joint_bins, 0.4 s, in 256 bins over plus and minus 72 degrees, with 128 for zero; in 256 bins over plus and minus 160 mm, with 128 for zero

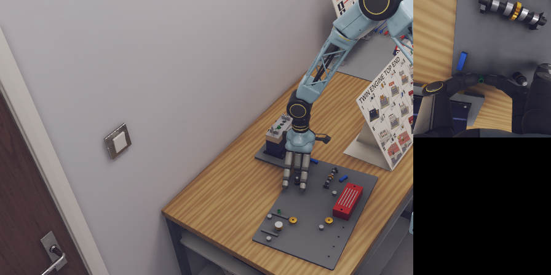R joints 17 51 22 109 -29 28 -88, 672 20 14, -3 7 -100, -38 92 7, 8, tips 0 -19 159, 30 119 162, 0 12 161, -30 122 160. Torso joints 556. Camera -174 1180 1424, 58 -50 -65, -73 -66 -14

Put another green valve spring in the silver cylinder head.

128 127 128 128 128 129 128 0 128 129 127 128 122 134 128 127 126 128 121 134 128
